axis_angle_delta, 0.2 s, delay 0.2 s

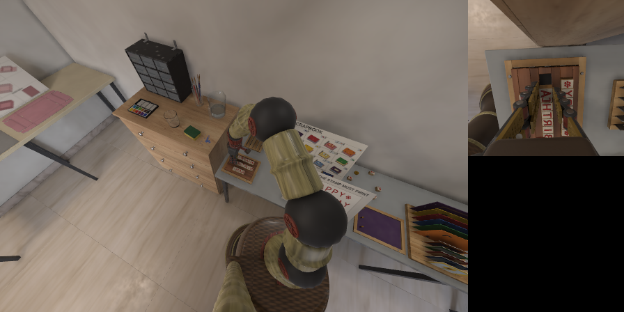R 538 253 66, 0 0 -100, 94 -33 0, 25. Base. Camera 45 203 959, 50 6 -86, 12 -99 0

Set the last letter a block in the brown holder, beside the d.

position: -0.1 0.0 -1.2; rotation: -0.21 0.91 0.36 0.1; gripper: 2.0
base: 0.0 0.0 0.0
